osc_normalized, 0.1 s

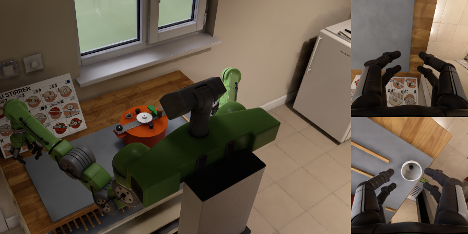R 428 -528 119, 0 -1 -100, -87 -50 0, 63, tips 18 -40 147, 18 39 147, -18 40 146, -18 -40 146. L 578 418 200, 0 0 -100, -4 100 0, 37, tips 18 26 147, 18 -26 147, -18 -27 147, -18 26 147. Base. Camera -584 588 1367, 59 -47 -65, -57 -82 7

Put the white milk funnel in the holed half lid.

[-0.001, -0.006, -0.003, 0.000, 0.000, 0.000, -0.01, 0.000, 0.000, 0.000, 0.000, 0.000, 0.000, 0.000, 0.000, 0.000, 0.000, 0.000, 0.000, -0.002, -0.007, 0.004, 0.000, 0.000, 0.000, 0.42, 0.000, 0.000, 0.000, 0.000, 0.000, 0.000, 0.000, 0.000, 0.000, 0.000, 0.000, 0.000, 0.000, -0.003, 0.000]
